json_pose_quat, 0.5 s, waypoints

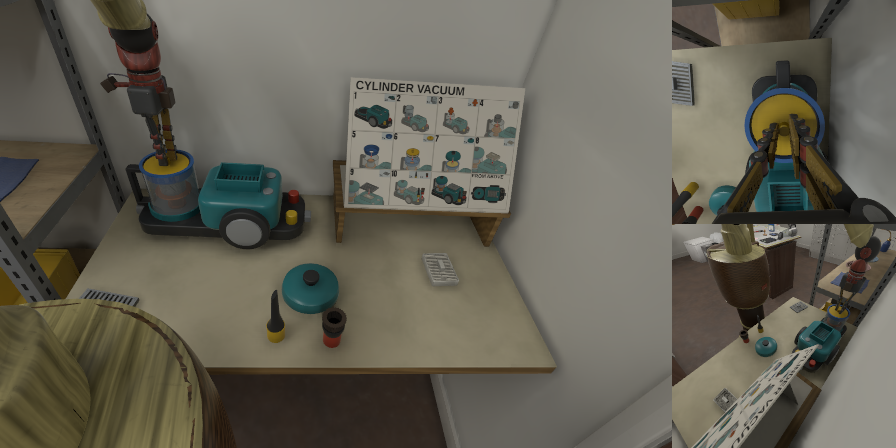R 731 -2 203, -1 1 -100, 99 -16 -1, 16. Camera -117 -231 703, 73 -18 -65, -18 -98 8
{"arm": {"position": [0.731, -0.002, 0.203], "rotation": [0.005, -0.762, -0.648, 0.002], "gripper": 0.016}}

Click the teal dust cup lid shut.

{"arm": {"rotation": [0.006, -0.762, -0.648, 0.001], "gripper": 0.028}}
